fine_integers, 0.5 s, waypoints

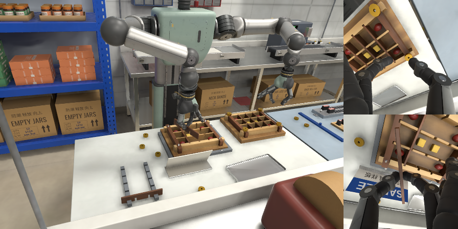R 449 -103 150, -6 6 -100, -42 90 7, 0, tips 0 -9 145, 23 84 143, 0 9 146, -23 85 142. L 378 455 171, 0 0 -100, 62 78 0, 28, tips 0 24 145, 23 -101 131, 0 -22 147, -23 -103 129. Base. Camera 1252 -458 713, -81 29 -50, 31 95 4
44867,-10332,15044,6727,-30221,-1026,31,0,-917,14483,2303,8389,14281,0,884,14634,-2303,8543,14230,37808,45480,17112,10363,29645,-48,2832,0,2386,14453,2303,-10066,13097,0,-2216,14657,-2303,-10254,12900,0,0,0

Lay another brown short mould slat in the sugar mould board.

38982,-235,13148,347,-30932,-1153,0,0,351,13900,2303,8353,14300,0,-1098,13647,-2303,8925,13951,37757,45511,17095,10363,29647,-50,2809,0,2400,14449,2303,-10335,12835,0,-2162,14650,-2303,-10332,12866,1,-1,6
